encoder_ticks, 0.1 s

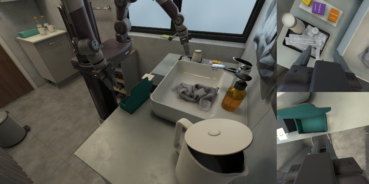R joints 34 8 8 148 50 18 -74, 280 -270 157, 20 15 -97, -11 -98 -17, 24. L joints 10 9 49 75 -4 24 8, 533 280 158, 35 9 -93, 25 -97 0, 75. Torso joints 699. Base. Camera 684 -666 559, -41 65 -64, 87 48 -7
2433,2139,2134,3730,2614,2253,1203,24,2162,2155,2610,2906,2002,2324,2139,75,699,0,0,2048

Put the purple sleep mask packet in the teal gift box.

2435,2138,2134,3730,2614,2253,1201,24,2162,2154,2611,2907,2001,2323,2141,75,699,17,38,2039
